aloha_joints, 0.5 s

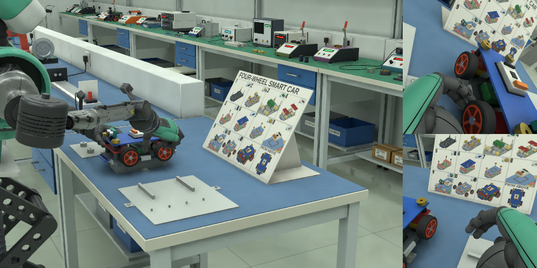R joints -47 87 44 133 73 -29 55, 446 -193 121, 5 58 -81, 100 3 9, 66, tips 15 6 124, 24 87 125, 6 87 125, -10 40 66, -21 39 59. L joints 32 78 -61 128 152 0 -9, 401 86 56, -4 -95 -31, -98 -2 18, 51, tips 15 -12 124, 24 -78 125, 5 -77 125, -11 -43 56, -22 -42 50. Torso joints 214. Base. Camera -134 -1623 583, 43 86 -27, 89 -45 -1
[0.562, 1.357, -1.069, 2.238, 2.655, 0.003, -0.154, 0.53, 0.015, -0.012, 0.124, 0.024, -0.078, 0.125, 0.005, -0.077, 0.125, -0.011, -0.043, 0.056, -0.022, -0.042, 0.050, -0.820, 1.510, 0.767, 2.328, 1.266, -0.512, 0.966, 0.69, 0.015, 0.006, 0.124, 0.024, 0.087, 0.125, 0.006, 0.087, 0.125, -0.010, 0.040, 0.066, -0.021, 0.039, 0.059, 0.214, 0.000, 0.000, 0.000]

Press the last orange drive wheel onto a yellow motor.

[0.578, 1.354, -1.088, 2.239, 2.655, 0.010, -0.155, 0.37, 0.017, -0.037, 0.120, 0.023, -0.066, 0.123, 0.005, -0.065, 0.123, -0.011, -0.043, 0.055, -0.022, -0.042, 0.050, -0.660, 1.929, 0.865, 2.202, 1.217, -1.037, 1.089, 0.69, 0.015, 0.006, 0.124, 0.024, 0.088, 0.125, 0.007, 0.087, 0.125, -0.010, 0.040, 0.066, -0.021, 0.039, 0.059, 0.214, 0.000, 0.000, 0.000]
